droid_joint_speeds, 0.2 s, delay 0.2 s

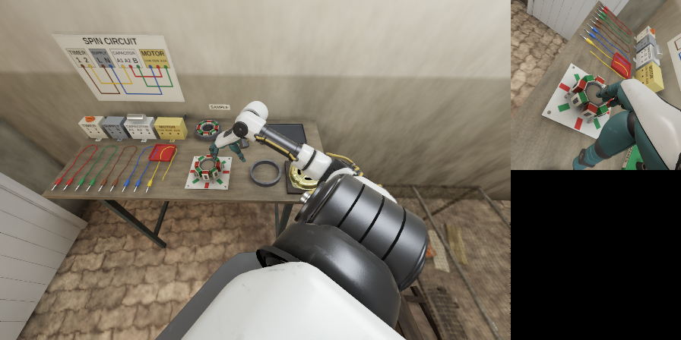R joints 4 48 109 63 -73 -19, 442 -368 121, -2 -1 -100, 83 56 -2, 96, tips 15 -12 123, 21 104 125, 4 106 126, -13 103 123, -28 100 104. Torso joints 439. Base. Head -49 52. Camera 40 -62 685, 40 -46 -79, -76 -65 0

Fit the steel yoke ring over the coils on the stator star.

[-0.36, 0.23, 0.06, -0.28, 0.47, 0.70, 0.26, 0.000, 0.027, 0.001, 0.001, -0.014, 0.003, 0.000, -0.039, 0.001, 0.002, -0.034, -0.001, -0.001, -0.045, 0.003, 0.000, 0.000, 0.000, 0.00, 0.00, 0.00]
